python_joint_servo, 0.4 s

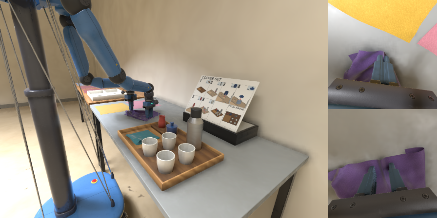R joints -26 25 51 0 -76 -85, 520 -6 813, 0 0 -100, -94 -34 0, 30. L joints -3 3 86 0 -89 -70, 451 195 835, 1 0 -100, 96 29 0, 2. Torso joints 798. Base. Camera -16 -1034 1233, 52 80 -30, 84 -54 2
right.servo_j([-0.446, 0.443, 0.882, -0.005, -1.324, -1.475])
right.gripper.move(0.030)
left.servo_j([-0.055, 0.046, 1.506, 0.000, -1.547, -1.226])
left.gripper.move(0.002)
torso.move(0.798)
base.move(0.000, 0.000, 0.000)

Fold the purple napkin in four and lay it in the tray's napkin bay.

right.servo_j([-0.445, 0.447, 0.868, -0.005, -1.314, -1.476])
right.gripper.move(0.025)
left.servo_j([-0.055, 0.047, 1.504, 0.001, -1.547, -1.227])
left.gripper.move(0.005)
